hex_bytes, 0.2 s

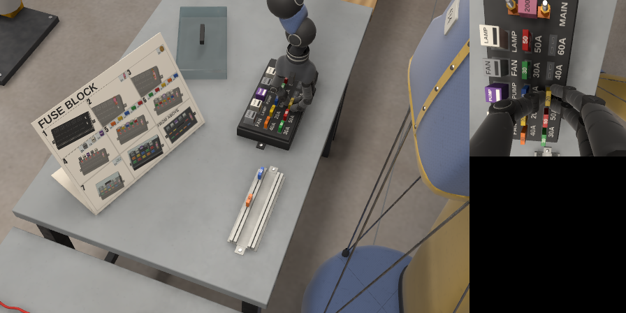R 165 1185 1041, 0 100 0, 94 0 -33, 3, tips 0 -12 175, 15 13 177, -15 12 177. Base. Camera 1251, 0 81 58, 100 0 0

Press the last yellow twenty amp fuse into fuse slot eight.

8007FE7DC800800800FFF800800800800800800800800800800800800
